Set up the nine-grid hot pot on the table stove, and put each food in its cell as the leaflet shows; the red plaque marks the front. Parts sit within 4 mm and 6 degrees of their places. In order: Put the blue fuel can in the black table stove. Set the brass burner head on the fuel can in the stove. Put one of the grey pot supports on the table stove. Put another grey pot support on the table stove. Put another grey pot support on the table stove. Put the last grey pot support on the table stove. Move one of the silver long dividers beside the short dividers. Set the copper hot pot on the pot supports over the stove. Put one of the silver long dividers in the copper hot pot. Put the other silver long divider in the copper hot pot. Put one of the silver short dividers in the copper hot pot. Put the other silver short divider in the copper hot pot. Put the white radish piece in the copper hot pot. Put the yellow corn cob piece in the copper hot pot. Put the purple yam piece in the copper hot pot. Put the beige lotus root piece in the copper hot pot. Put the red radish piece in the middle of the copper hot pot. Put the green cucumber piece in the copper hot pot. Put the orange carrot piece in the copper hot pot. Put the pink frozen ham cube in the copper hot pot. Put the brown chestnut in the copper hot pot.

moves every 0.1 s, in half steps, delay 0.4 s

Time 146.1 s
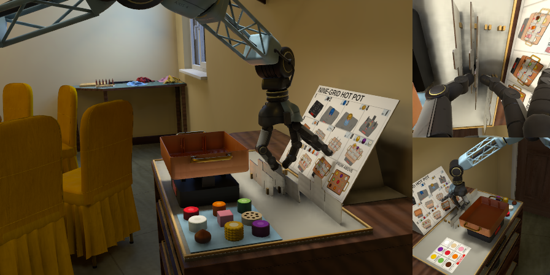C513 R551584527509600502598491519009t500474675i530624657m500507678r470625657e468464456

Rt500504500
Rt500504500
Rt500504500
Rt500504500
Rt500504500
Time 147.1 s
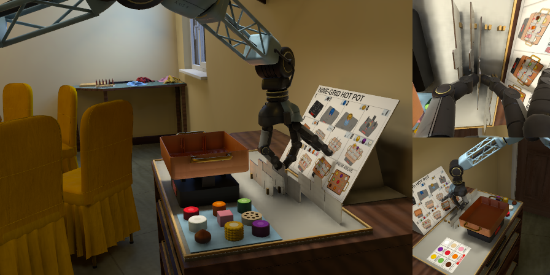C513 R551584527509600502598491519000t500484676i530624657m500507678r470625657e468464456

Ri500492506r500492506
R503498499i500492505r500492505
Ri500492505r500492505
Ri500492505r500492505
Ri500492505r500492505
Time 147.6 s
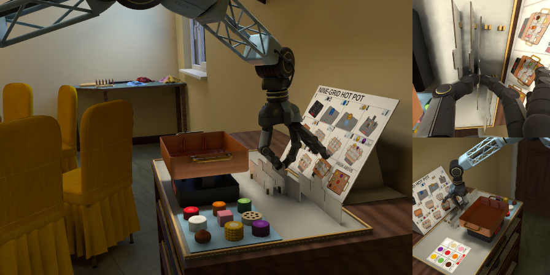C513 R551584527509600502598491519000t500484675i530614666m500504677r470614666e468465456

Ri500492504r500492505
Ri500495502r500492504
Ri500497501
Ri500496502
hold
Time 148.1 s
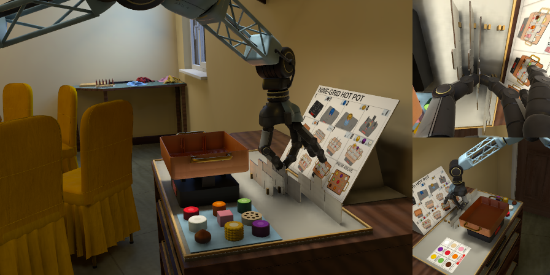C513 R552584527508600502598491519000t500484675i530601674m500504677r470601673e468465457

hold
hold
hold
R499482502
R499464502
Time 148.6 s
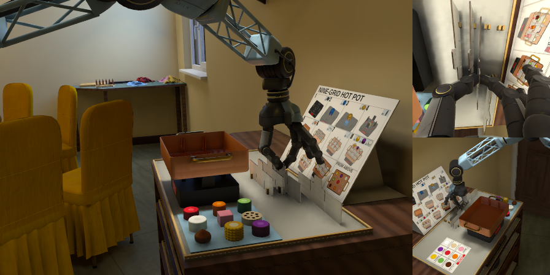C513 R552584527509600502598491519000t500484675i530595676m500504677r470596676e468465457

R500446500
R498442499e489470491
R499440497e489470491
R498438499e488470492
R493430500e486462493
R487422501e481454492
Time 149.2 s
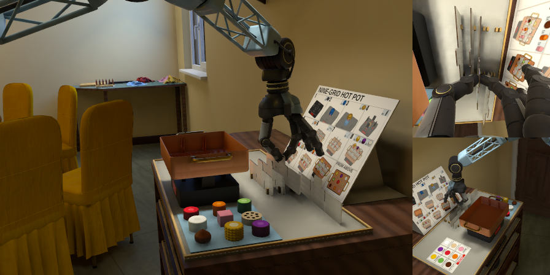C513 R551574528509600502598491519000t500484675i530595676m500504677r470596676e467459456

R471418500e476444489
R453420503499500502500e469438485
R436430503499500504500e467436481
R424442503498500506500e465438480
R417456503498500506500e464440481
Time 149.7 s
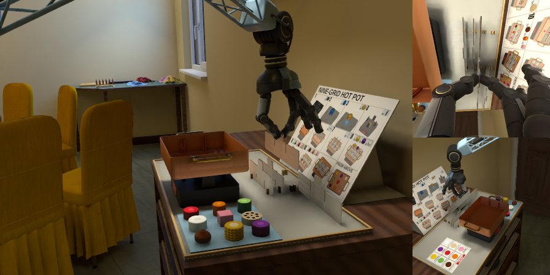C513 R549557527509600502598491519000t500484675i530595676m500504677r470596676e462449453

R411466504498500506500e464444481
R407472503498500506500e464448481
R407478503498500506500
R407482503498500506500
R411488504500500507500
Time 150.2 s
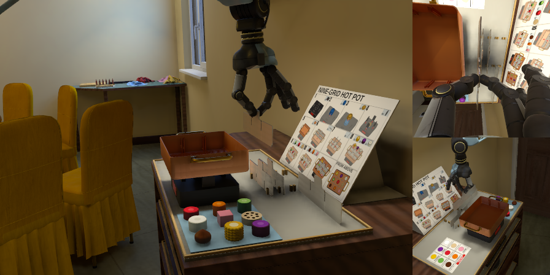C513 R529544528506600501598494519000t500484675i530595676m500504677r470596676e453432448

R426498504e478476490
R447510501499500504500
R471520500
R490522501
R499516502
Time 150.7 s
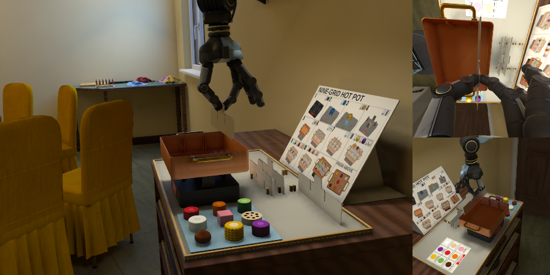C513 R505541529502600500598498520000t500484675i530595676m500504677r470596676e444420445

hold
R500498500
hold
hold
R498506499503500492500
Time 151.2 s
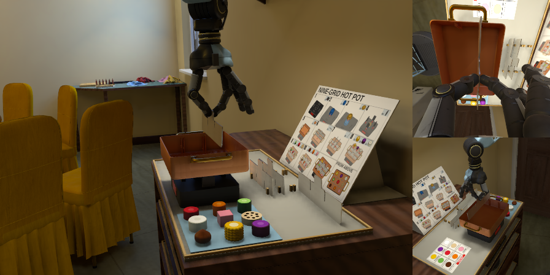C513 R503545529501600500598499520000t500484675i530595676m500504677r470596676e444421446

R495514497503500485500
R492512497503500488500
hold
R501498498501500498500
hold
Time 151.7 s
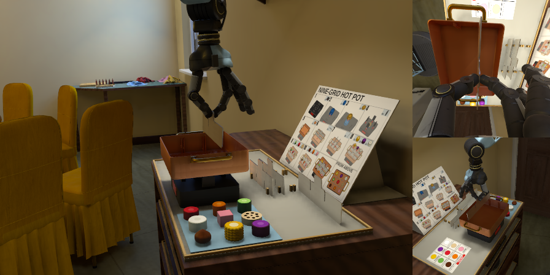C513 R503547529507600501598492520000t500484675i530595676m500504677r470596676e443419446

hold
hold
hold
hold
R499506502
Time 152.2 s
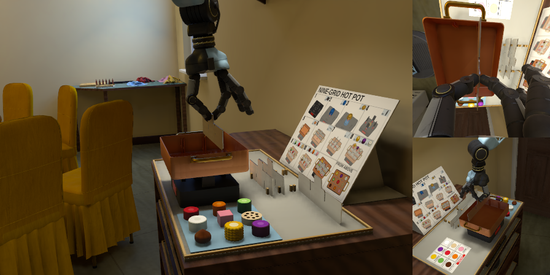C513 R503547529509600502598491520000t500484675i530595676m500504677r470596676e442418446

R499516502
R499520502e512512503
R499518502498500499500e511510502
R498510499e506506502
Re502502501
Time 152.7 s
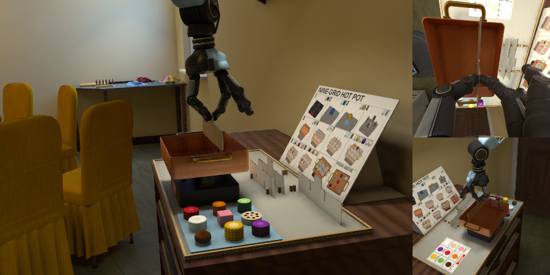C513 R503548529509600502598491520000t500484675i530595676m500504677r470596676e442419446

hold
hold
hold
hold
hold
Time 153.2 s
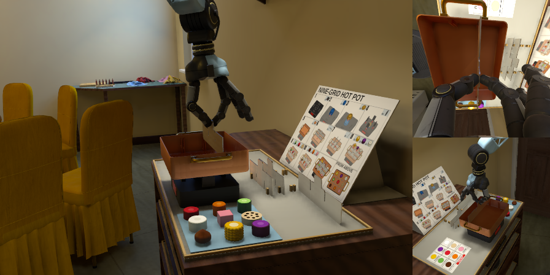C513 R503551529509600501598491520000t500484675i530595676m500504677r470596676e444420446

R500512500
R500528500
R500536500502498501500
R498534499
R498528499
R499524502
R500514500
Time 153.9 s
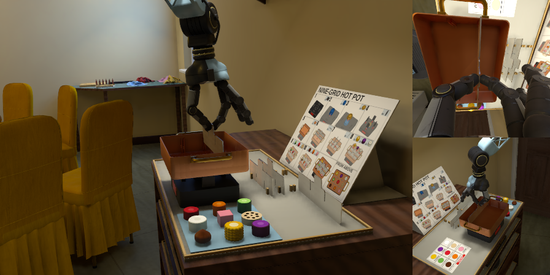C513 R503556529509600502598491520000t500484675i530595676m500504677r470596676e446422447

R500504500
hold
hold
hold
Rt500507498m500490496r500499500
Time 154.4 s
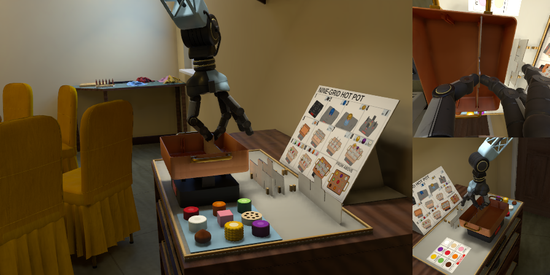C513 R502561529509600502597491520000t500484675i530595676m500504677r470596676e447425448

Rt500501500m500499500r500499500
Rt500499500m500501500r500501500
R500502500r500501500
Rt500499499m500500499
Rt500499499m500501499
Rt500495500i500502499m500505500r500502499
Rt500490500i500515491m500514500r500515492
Rt500492501i500522487m500512501r500519489
R500498500t500498501i500520488m500505501r500519487
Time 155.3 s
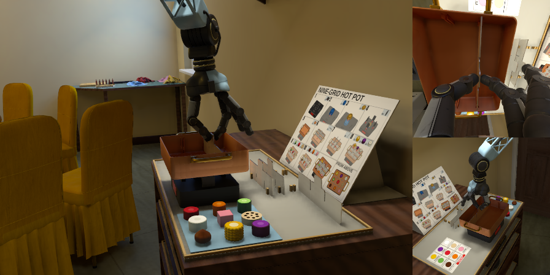C513 R503561529509600502597491520001t500482675i530595676m500507677r470596676e448425448

R500484500t500498500i500515489m500504500r500513490
R501468498t500495500i500508493m500506500r500510492e488488490
R513454492500492500500t500491500i500505496m500509500e488492478
R528454483499480502500t500489500m500511500e496502466
R553468470499464502500t500489500m500511500r500502499e511524457
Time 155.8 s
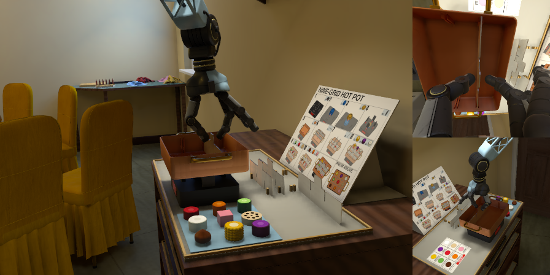C513 R503560529509600502597491520020t500475676i530620662m500518678r470618662e447424448

R572490459499452502500t500488500i500505496m500512500e526548450
R582508451499446502500t500488500m500512500e534566448
R584514452499444502500t500488500i500502498m500512500
R583518454499442502500t500488500m500511500r500501499
R585520455499442502500t500489500m500510500
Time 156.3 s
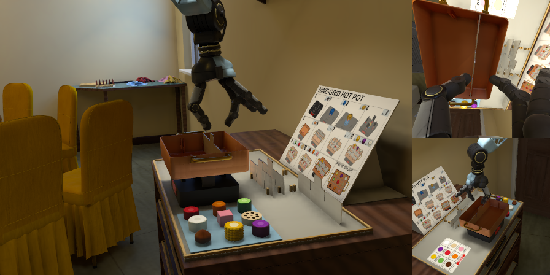C513 R510552525508600503592492538046t500463676i530622659m500532678r470625657e448427439

R586522453499442502500t500493500e534576477
R584520452498442499500t500497500e533574483
R583522454498444499500t500501500e530572491
R583522454497444498500e528568501
R585526455497442498500e528570511
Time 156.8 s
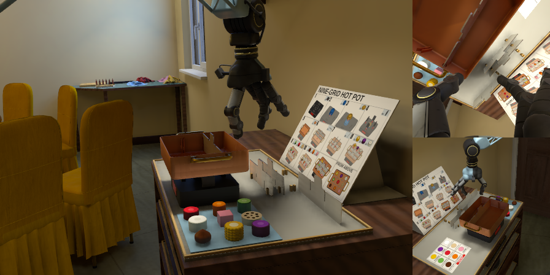C513 R532555513503600505562494578080t500446676i530625657m500549678r470623658e457446430

R583528454497442498500e528572516
R579534456498446499500
R571542461497452498500
R551544474497466498500
R528540487497480498500
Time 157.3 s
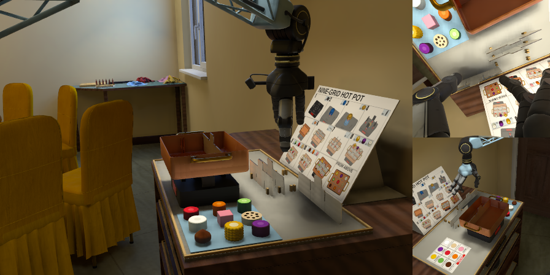C513 R553561501500600505516495599082t500446676i530625657m500551678r470623658e465466431

R509524497
R503508499499498497500
hold
hold
hold
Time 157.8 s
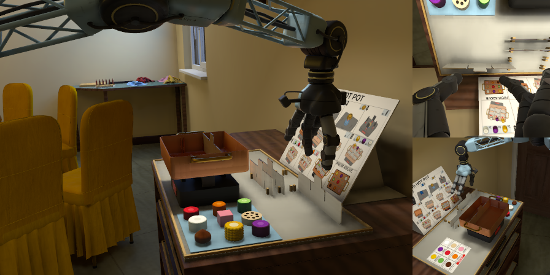C513 R566571494498600503484497599082t500446676i530625657m500551678r470623658e469478436

hold
hold
R500516500t500503500m500497500
R499534502t500507500m500493500
R499546502501498498500t500510500m500490500e507528497
R499544502t500511500m500489500e503526495
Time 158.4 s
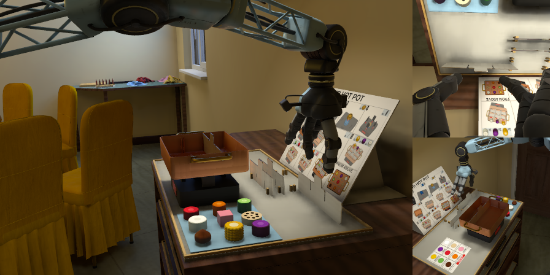C513 R566572494499600503484497599082t500446676i530625657m500551678r470623658e469477436

R500540500t500512500m500489500e504526498
R502532501t500512500m500489500
R500520500t500512500m500488500
Rt500512500m500488500
Rt500512500m500494500
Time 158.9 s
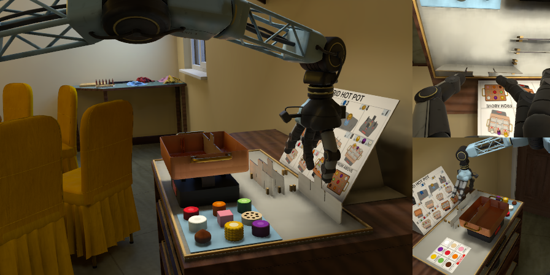C513 R566580494500600503483497599061t500456676i530625657m500540678r470623658e470483436

Rt500503499i500498501m500495498r500501499
R499498502t500507497i500494505m500486495r500497502
R499486502t500512495i500493506m500477491r500493505
R500470500i500492506m500478492r500492507
R500452500t500515495i500492506m500477492r500494504
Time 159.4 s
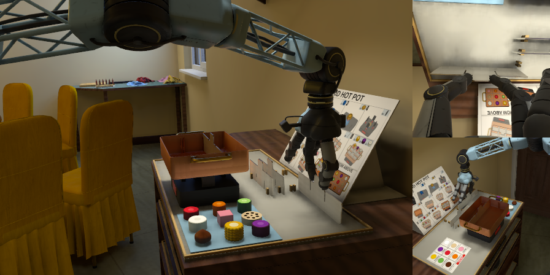C513 R567584494500600503483497599036t500470677i530624657m500529679r470623659e470485436

R497444501i500492506r500497502
R494432501i500492505r500496503e493464493
R488422504i500492505r500493504e491456492
R477414509i500492505r500496503e488446490
R466414516i500492505r500498501e482440483
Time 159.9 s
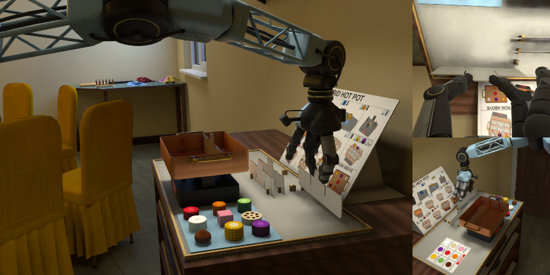C513 R566576494500600503483497599034t500470676i530613666m500527677r470611668e469479435

R452422519i500491504r500498501e480438480
R441432521i500494503r500501499e476440475
R429444528i500495502
R424454529499498502500
R420464531
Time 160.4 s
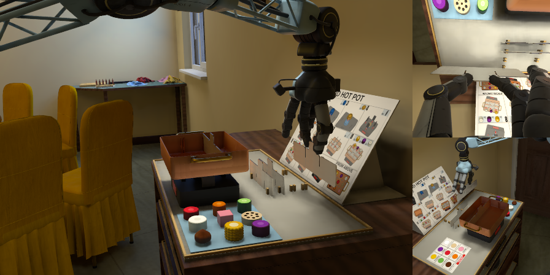C513 R561558496501600503483497599034t500470676i530601673m500527677r470605672e465466431

R419470533e474454481
R415474535e475460479
R414474532
R416474533
R416474533501498503500
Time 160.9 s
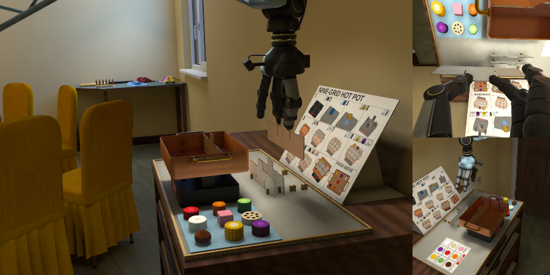C513 R543546503501600503482498598034t500470676i530595676m500527677r470603673e458451425

R416476533e476462494
R416474533e476464494
R416474533e476464496
R416476533501498503500e476462501
R416480533e476464503
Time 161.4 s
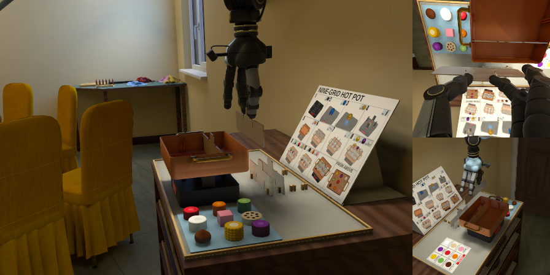C513 R521540512501600503482498598034t500470676i530595676m500527677r470603673e451439422

R414486532e478468505
R417500532e484474506
R425514530500498500500e493484510
R448532521
R473542511
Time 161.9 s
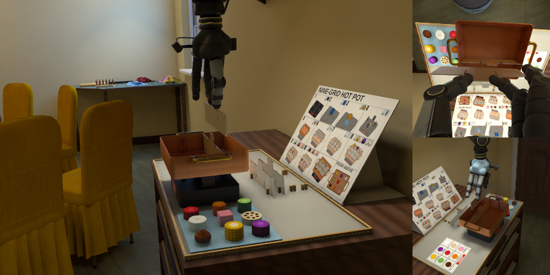C513 R499535520500600503481497598034t500470676i530595676m500527677r470603673e444429423

R492540502
R500528500
R500514500
hold
hold
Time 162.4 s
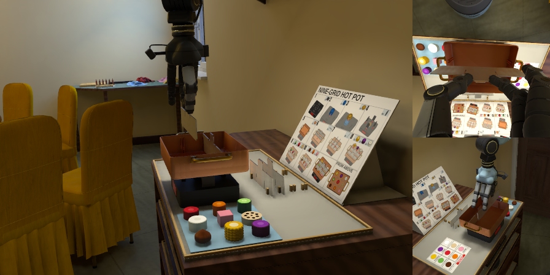C513 R486542526500600503480498598034t500470676i530595676m500527677r470603673e445429425

R498498499
hold
hold
hold
R500506500501500503500
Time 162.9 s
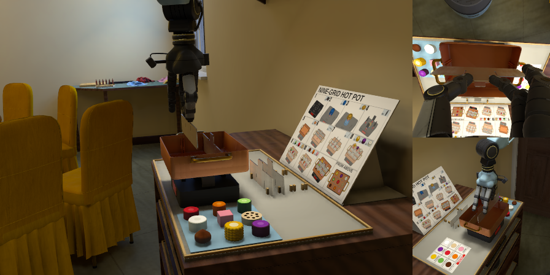C513 R486545526500600503480497598034t500470676i530595676m500527677r470603673e445429426

R500514500
R500520500501500503500
R499520502e511520498
R500520500e511518498
R501518498e507512500
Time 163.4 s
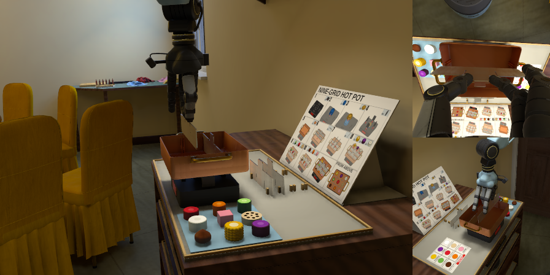C513 R486546526499600503480497598034t500470676i530595676m500527677r470603673e446431426

R500510500e503504502
Re502502501
hold
hold
hold
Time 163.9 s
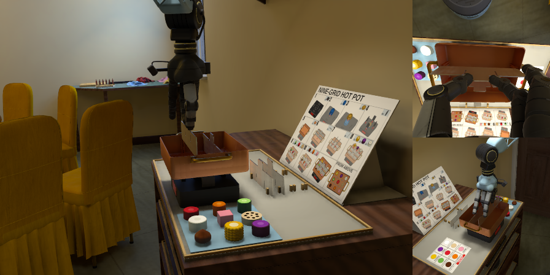C513 R486551526498600503480497598034t500470676i530595676m500527677r470603673e449434426

R498512499
R499526497502498501500
R499536497
R499536497
R498532499
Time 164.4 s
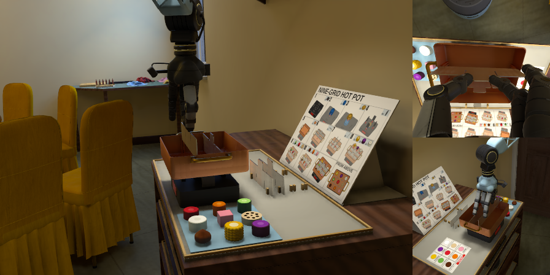C513 R485553526498600503480497598034t500470676i530595676m500527678r470603673e449434426

R498524499
R498514499
hold
R500498500
hold
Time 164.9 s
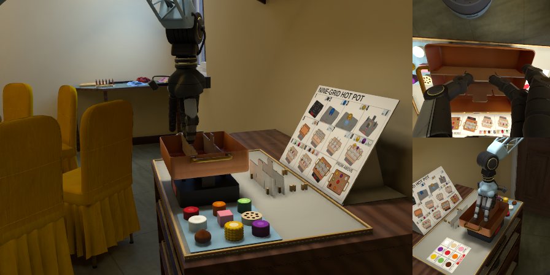C513 R485561525498600504479496598034t500470676i530595676m500527678r470603673e452438427

hold
Rt500507498m500488497r500502499
Rt500501500m500499500r500501500
Rt500499500m500501500
R500500500
Rt500499500r500499501
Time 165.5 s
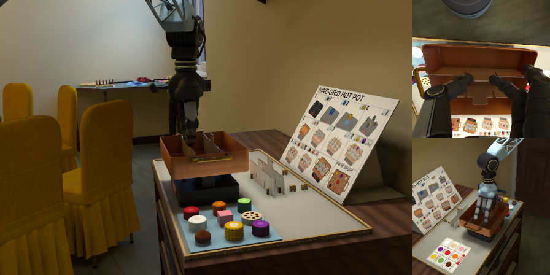C513 R485561525498600504479496598034t500470676i530595676m500527678r470603673e452438427

Rt500499500i500502499m500501500r500500501
Rt500495500i500505497m500505500r500504498
Rt500490500i500516492m500510500r500509494
Rt500492500i500517490m500508500r500516489
Ri500516490m500504500r500511492
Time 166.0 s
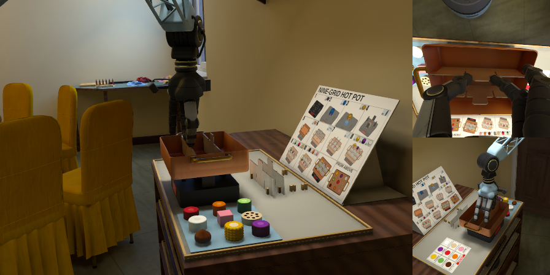C513 R485561525498600504479496598039t500468676i530595676m500530678r470604673e452438427

Ri500514489r500512490
Ri500511492r500507494
Ri500507494r500508493
hold
hold
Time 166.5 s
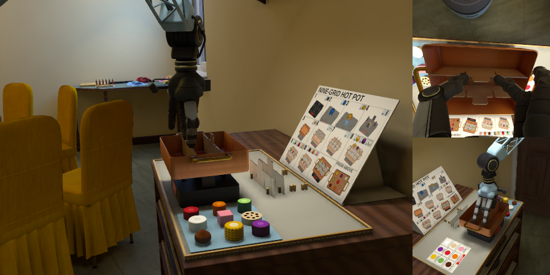C513 R485561525498600504479496598056t500459676i530619661m500538678r470619662e452438427

R502482501i500501499m500501500e497496498
R509468501t500496500m500504500e494492498
R536470507t500493500m500508500e503502507
R566486512t500490500m500510500e518522517
R589506520498500499500t500490500m500510500e532540528
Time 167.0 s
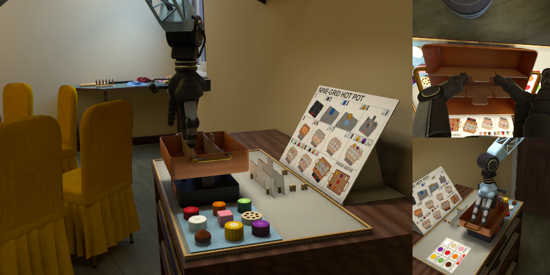C513 R485560525498600504479496598056t500459676i530624657m500538678r470624657e451438426

R595522519498502499500m500506500e537550534
R595532519e538554537
R596538518e537558539
R596538518e535558542
R593538518e532558545
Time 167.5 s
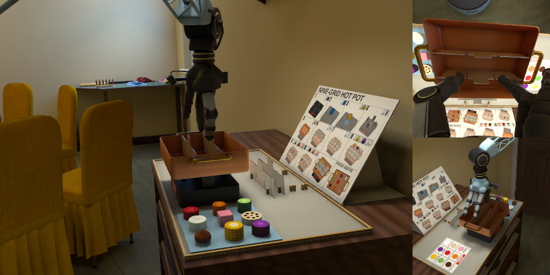C513 R502558529498600503480496598079t500448676i530624657m500550678r470624657e456445431

R591536519e528556545
R590538516e525554543
R577528514e519544536
R546518511501500496500e512528525
R521506504
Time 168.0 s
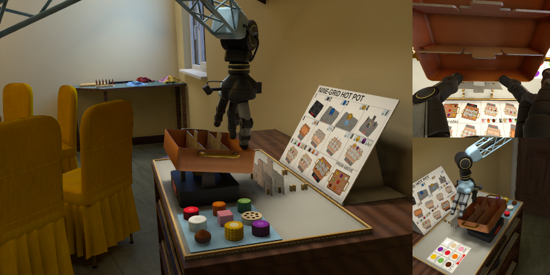C513 R524567533497600503480496598081t500447676i530624657m500551678r470624657e465460442

R508502503
hold
hold
hold
hold
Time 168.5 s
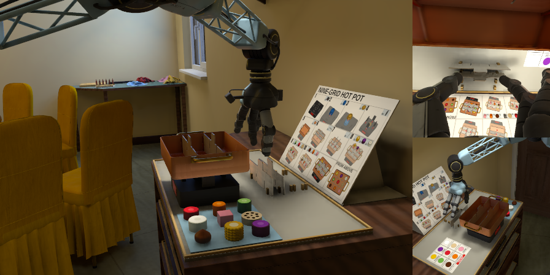C513 R536572535498600503480496598081t500447676i530624657m500551678r470624657e468467448

R501516498t500504500m500497500
R500532500499500497500t500507500m500493500
R500544500t500510500m500490500
R500544500t500511500m500489500
R500540500t500512500m500489500e506526499
R500534500t500512500m500488500
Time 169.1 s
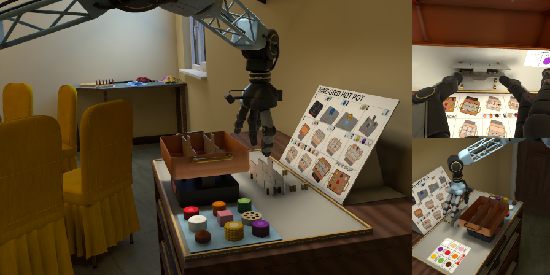C513 R536574535499600503480497598078t500448676i530624657m500550678r470624657e468468448

R500520500t500512500m500488500
Rt500512500m500488500
Rt500502499m500497499
Rt500505498i500497503m500491497r500497503
R500496500t500510496i500494505m500483493r500493506
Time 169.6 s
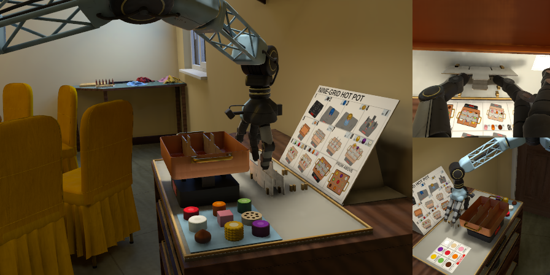C513 R536584535500600503480497598045t500464676i530624657m500533678r470624657e470473449

R500484500t500514495i500493506m500478492
R500468500t500514496i500492506r500492506
R500452500t500514496i500492506m500479493r500492506
R500442500i500492506r500492506e491472492
R500426500i500492505r500492505e489466491
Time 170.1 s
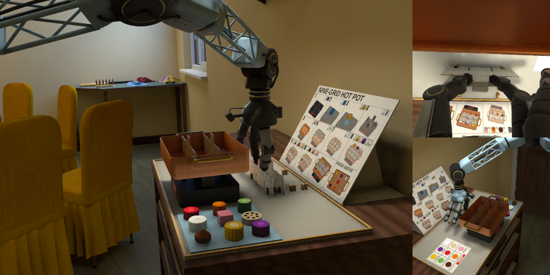C513 R536584535500600503480497598035t500469675i530620660m500527677r470620661e470472449

R498414499i500492505r500492505e489460495
R500406500i500492505r500492505e485452497
R497404501i500492505r500492504e485454497
R492406497500508500500i500492504
R484410492500518500500
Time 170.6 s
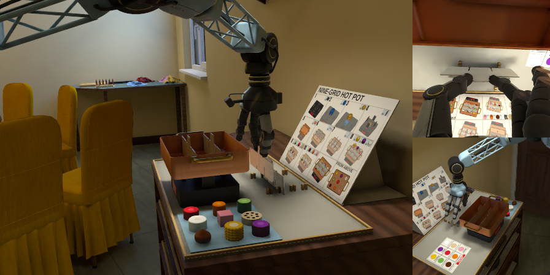C513 R536570535500600503480497598034t500470675i530608669m500527677r470608670e467464447

R471430486499532502500r500495502
R462454482499542502500i500497501e474448478
R457476481499548502500
R455486480501550503500
R454492479501550503500
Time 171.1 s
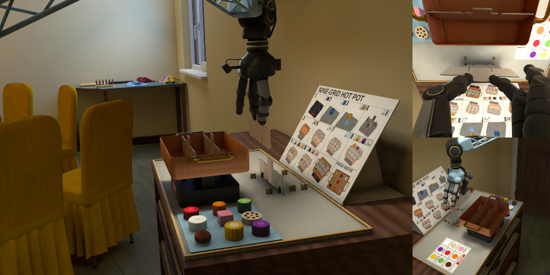C513 R533545534501600503492497600034t500470675i530597675m500527677r470598675e462449444

R454492479500548500500e472456481
R457492479500548500500
R457492479501550503500
R455492480501550503500
R455492480500548500500e467456492
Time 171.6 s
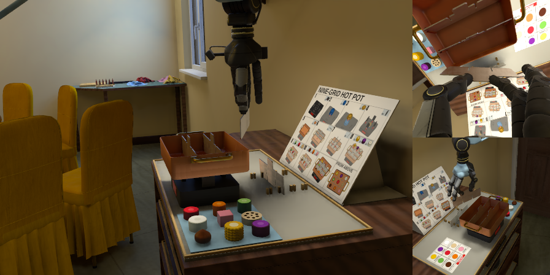C513 R523542529501600503531497595034t500470675i530595676m500527677r470595676e454437439

R454492479500548500500
R454492479501548503500
R455492480501550503500
R455494480499550502500e464456500
R457496479500548500500
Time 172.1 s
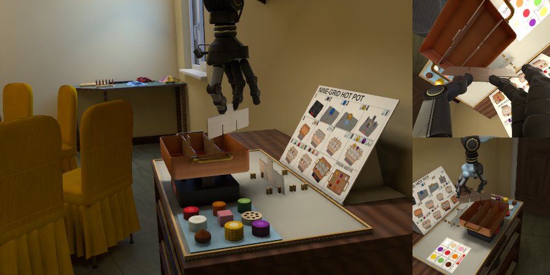C513 R512540524503600502569497573034t500470675i530595676m500527677r470595676e446425437

R460500481500544500500
R467508485501538503500
R475518491501528503500
R487526494500514500500
R495526497500504500500
